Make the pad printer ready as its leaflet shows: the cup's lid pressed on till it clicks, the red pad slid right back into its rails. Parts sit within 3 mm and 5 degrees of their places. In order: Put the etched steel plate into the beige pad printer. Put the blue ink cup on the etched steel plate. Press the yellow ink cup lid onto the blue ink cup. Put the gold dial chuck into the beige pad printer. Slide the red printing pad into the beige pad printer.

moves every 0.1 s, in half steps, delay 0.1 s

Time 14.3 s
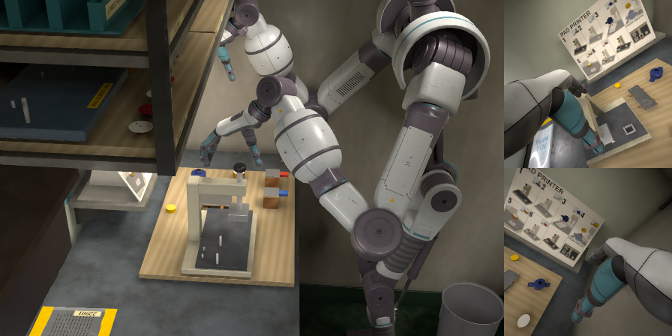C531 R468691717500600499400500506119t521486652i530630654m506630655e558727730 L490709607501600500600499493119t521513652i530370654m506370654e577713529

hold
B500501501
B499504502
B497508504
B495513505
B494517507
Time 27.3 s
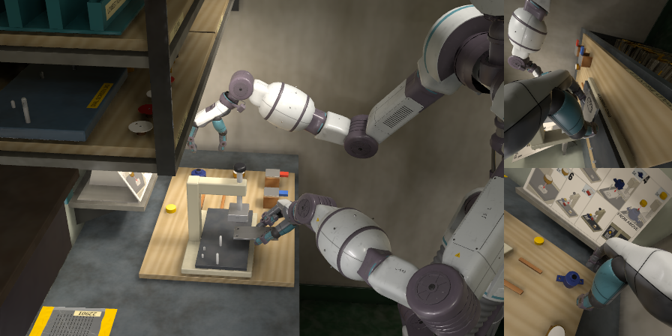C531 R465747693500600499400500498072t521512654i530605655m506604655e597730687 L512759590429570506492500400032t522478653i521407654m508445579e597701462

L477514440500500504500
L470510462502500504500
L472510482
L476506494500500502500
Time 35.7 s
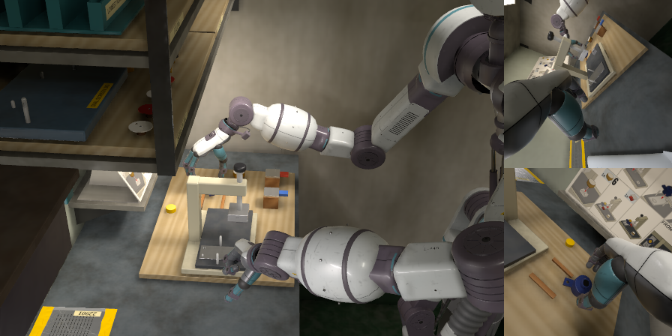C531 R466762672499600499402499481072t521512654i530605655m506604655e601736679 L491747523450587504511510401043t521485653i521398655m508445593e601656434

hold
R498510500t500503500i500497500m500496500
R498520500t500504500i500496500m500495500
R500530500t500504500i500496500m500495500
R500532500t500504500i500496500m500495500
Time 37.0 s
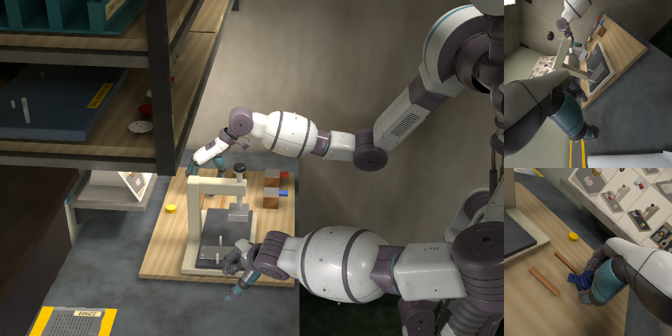C531 R466771672499600499402499481048t522522654i530590655m506590655e603737678 L491747523450587504511510401043t521485653i521398655m508445593e601656434

Rt500510499i500494499m500497499
Rt501520496i500489497m500494498
Rt502529493i500484495m501492497
Rm500492497
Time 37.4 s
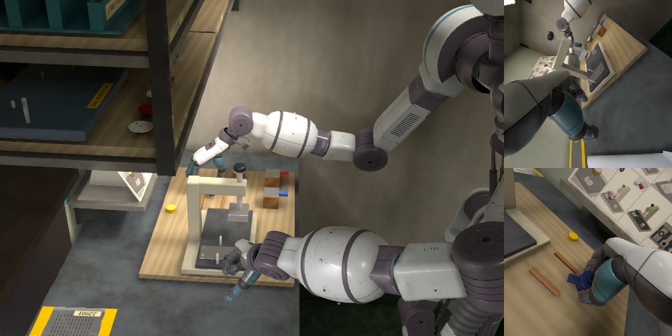C531 R466771672499600499402499481045t522522654i530587655m506588655e603737678 L491747523450587504511510401043t521485653i521398655m508445593e601656434

R500498500t502528493i499482495m500490497
R500486500m500489497
R504472498t502527494
R518464488
R538468476500502498500
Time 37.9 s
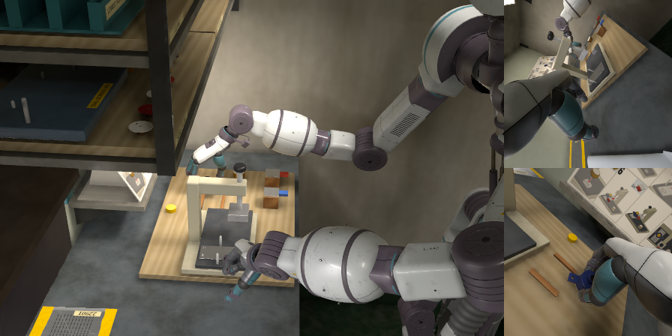C531 R466768672499600499402499481043t522524653i529587655m505588654e602737678 L491747523450587504511510401043t521485653i521398655m508445593e601656434

R562472459498504498500
R579472445498504500500
R587478435498504500500
R587482429498504498500e568530467
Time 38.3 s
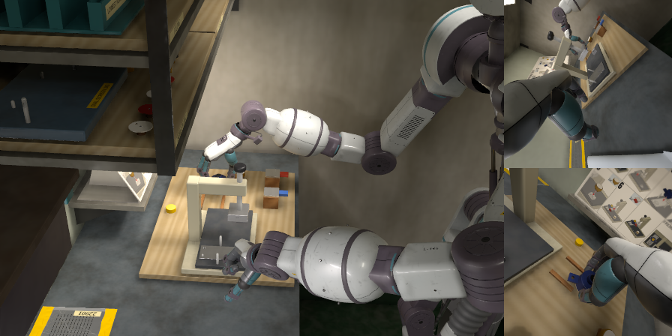C531 R478762664499600499401499483043t522524653i529587655m505588654e612741677 L491747523450587504511511401043t521485653i521398655m508445593e601656434

R585484427498504498500e564528461
R583486425498504498500
R581488423500506498500
R577488419500506498500
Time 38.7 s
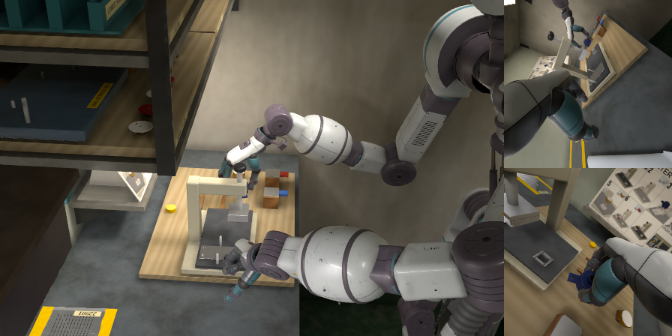C531 R495758651499600498401498486043t522524653i529587655m505588654e627747670 L491747523450587504511511401043t521485653i521398655m508445593e601656434

R573488415498506498500
R569488411498506498500e542508486
R561486405500506498500e528504498
R553486403500506498500e512500504
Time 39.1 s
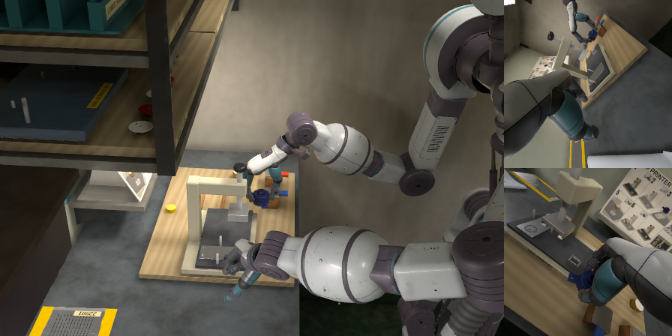C531 R511756633499600497400498491043t522524653i529587655m505588654e638750663 L491747523450587504511511401043t521485653i521398655m508445593e601656434

R545488396498508498500e500502488
R537488394498508498500e484502488
R525488390500508498500e462500488
R511486390500510500500e444498481
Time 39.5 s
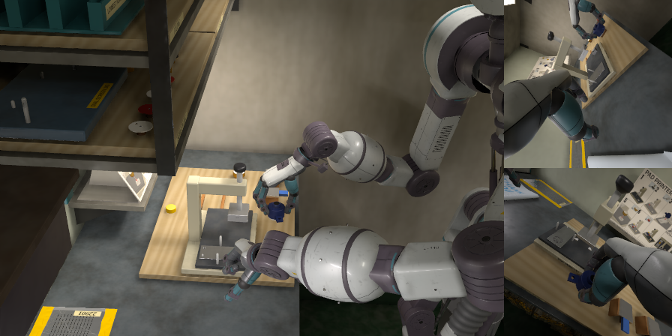C531 R522753612499600497400499497043t522524653i529587655m505588654e639751661 L491747523450587504511510401043t521485653i521398655m508445593e601656434

R491488392500512500500e424494473
R475492396500512498500e406490467
R449492407500512498500e392482465
R429494425500514498500e386474471
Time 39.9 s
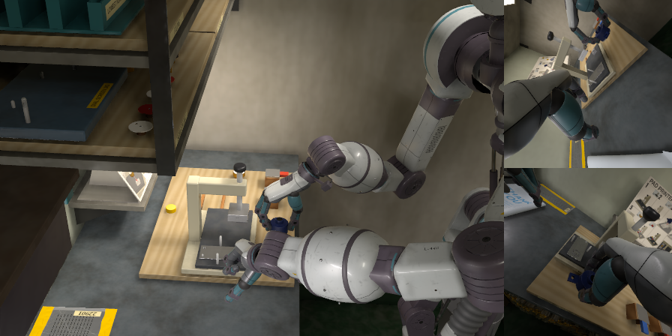C531 R522751586499600498400499506043t522524653i529587655m505588654e624750656 L491747523450587504511510401043t521485653i521398655m508445593e601656434

R409496451500514500500e382464487
R394500475500512500500e392460493
R390504495500510500500e416466485
R394506503498510500500e438472477
